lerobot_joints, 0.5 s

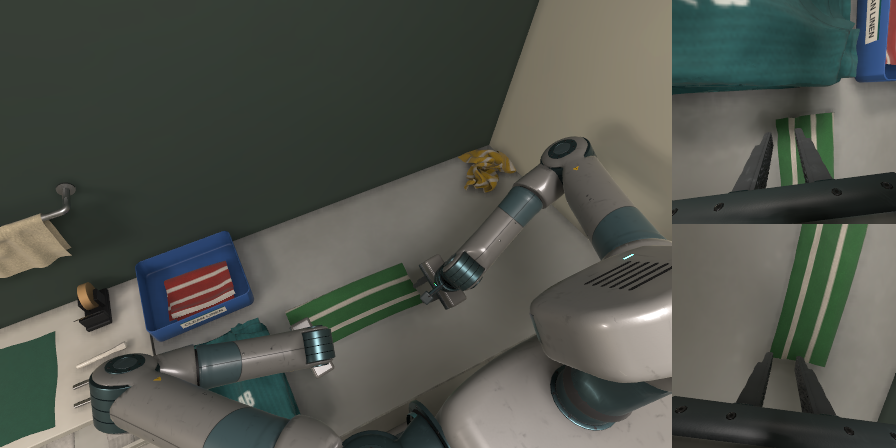R joints 79 34 -123 132 -146 74 19, 459 -140 85, 35 4 -94, 93 9 35, 36. L joints 73 46 -118 135 -150 77 19, 449 218 84, 36 1 -93, 93 10 36, 36. Torso joints 860. Base. Camera 54 279 1119, 56 -23 -79, -42 -91 -4
{"right_j1.pos": 78.6, "right_j2.pos": 33.6, "right_j3.pos": -122.6, "right_j4.pos": 131.5, "right_j5.pos": -146.0, "right_j6.pos": 74.1, "right_j7.pos": 18.6, "right_grip.pos": 28, "left_j1.pos": 73.0, "left_j2.pos": 46.4, "left_j3.pos": -117.7, "left_j4.pos": 134.9, "left_j5.pos": -150.1, "left_j6.pos": 76.9, "left_j7.pos": 19.2, "left_grip.pos": 28, "t1.pos": 860.5, "forward.pos": 0.0, "left.pos": 0.0, "turn_left.pos": 0.0}

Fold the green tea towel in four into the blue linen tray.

{"right_j1.pos": 80.5, "right_j2.pos": 34.0, "right_j3.pos": -122.9, "right_j4.pos": 130.5, "right_j5.pos": -143.7, "right_j6.pos": 70.5, "right_j7.pos": 14.1, "right_grip.pos": 30, "left_j1.pos": 72.6, "left_j2.pos": 45.6, "left_j3.pos": -116.4, "left_j4.pos": 135.5, "left_j5.pos": -148.6, "left_j6.pos": 78.5, "left_j7.pos": 21.9, "left_grip.pos": 30, "t1.pos": 860.5, "forward.pos": 0.0, "left.pos": 0.0, "turn_left.pos": 0.0}
